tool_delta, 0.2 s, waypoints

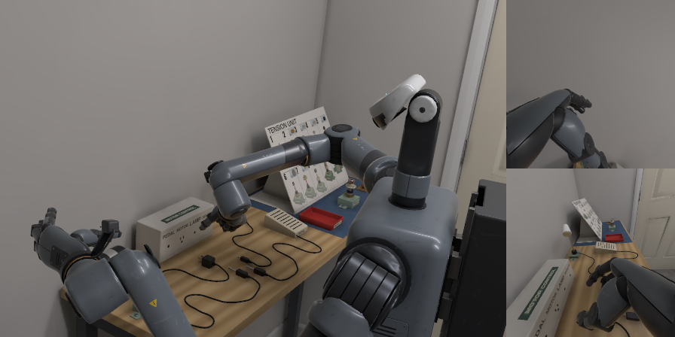R -39 737 1541, -55 73 40, 67 11 73, 30, tips 17 14 124, 26 78 125, 6 44 75, -13 40 67. L -253 508 1008, 16 14 98, 98 7 -17, 96, tips 17 13 122, 29 -106 124, 6 -107 125, -18 -107 121. Base. Camera 866, 3 35 94, 100 -9 0

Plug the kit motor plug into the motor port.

R490497505500500500499t500500500i500500500m500500500r500500500 L500501500 B500500500
